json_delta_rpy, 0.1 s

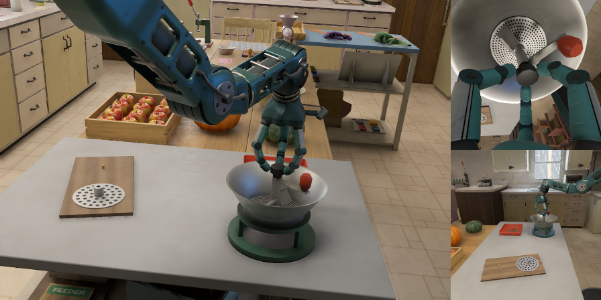R 613 82 985, -16 -10 -98, -86 -48 19, 35, tips 0 -25 152, 23 13 153, -22 13 152. Base. Camera -171 -489 1430, 67 63 -40, 70 -72 5

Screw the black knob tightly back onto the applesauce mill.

{"arm": {"position": {"x": -1.1, "y": -0.1, "z": 0.1}, "rotation": {"roll": 0.0, "pitch": 0.2, "yaw": 11.4}, "grip": 0.31}}
